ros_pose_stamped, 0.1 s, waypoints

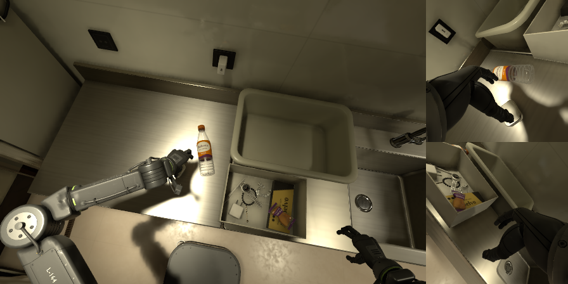R 356 -398 972, 0 0 -100, 96 27 0, 58, tips 13 4 104, 20 74 105, 5 74 105, -9 34 55, -18 32 50. L 524 165 920, 0 0 -100, -92 40 0, 76, tips 12 5 104, 20 -83 105, 5 -84 105, -8 -34 55, -18 -33 50. Base. Camera 333 52 1666, 38 2 -92, 17 -98 5
right_pose: {position: {x: 0.3560, y: -0.3975, z: 0.9719}, orientation: {x: 0.605, y: 0.796, z: 0.002, w: 0.001}}
right_gripper: {position: 0.0580}
right_thumb: {thumb_x: 0.0129, thumb_y: 0.0037, thumb_z: 0.1044}
right_index: {index_x: 0.0200, index_y: 0.0743, index_z: 0.1055}
right_middle: {middle_x: 0.0054, middle_y: 0.0743, middle_z: 0.1054}
right_ring: {ring_x: -0.0087, ring_y: 0.0340, ring_z: 0.0553}
right_little: {little_x: -0.0181, little_y: 0.0323, little_z: 0.0496}
left_pose: {position: {x: 0.5241, y: 0.1649, z: 0.9203}, orientation: {x: 0.550, y: -0.835, z: 0.002, w: 0.001}}
left_gripper: {position: 0.0764}
left_thumb: {thumb_x: 0.0125, thumb_y: 0.0050, thumb_z: 0.1043}
left_index: {index_x: 0.0198, index_y: -0.0834, index_z: 0.1050}
left_middle: {middle_x: 0.0054, middle_y: -0.0844, middle_z: 0.1046}
left_ring: {ring_x: -0.0082, ring_y: -0.0335, ring_z: 0.0555}
left_little: {little_x: -0.0179, little_y: -0.0329, little_z: 0.0499}
base: {forward: 0.0000, left: 0.0000, turn_left: 0.000}

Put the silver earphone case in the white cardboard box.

right_pose: {position: {x: 0.3561, y: -0.3982, z: 0.9713}, orientation: {x: 0.606, y: 0.796, z: 0.001, w: 0.001}}
right_gripper: {position: 0.0585}
right_thumb: {thumb_x: 0.0129, thumb_y: 0.0034, thumb_z: 0.1044}
right_index: {index_x: 0.0200, index_y: 0.0750, index_z: 0.1055}
right_middle: {middle_x: 0.0054, middle_y: 0.0750, middle_z: 0.1054}
right_ring: {ring_x: -0.0087, ring_y: 0.0341, ring_z: 0.0555}
right_little: {little_x: -0.0178, little_y: 0.0323, little_z: 0.0497}
left_pose: {position: {x: 0.5338, y: 0.2045, z: 0.8954}, orientation: {x: 0.539, y: -0.843, z: 0.000, w: -0.003}}
left_thumb: {thumb_x: 0.0125, thumb_y: 0.0049, thumb_z: 0.1045}
left_index: {index_x: 0.0199, index_y: -0.0838, index_z: 0.1049}
left_middle: {middle_x: 0.0054, middle_y: -0.0852, middle_z: 0.1050}
left_ring: {ring_x: -0.0082, ring_y: -0.0336, ring_z: 0.0549}
left_little: {little_x: -0.0172, little_y: -0.0330, little_z: 0.0484}
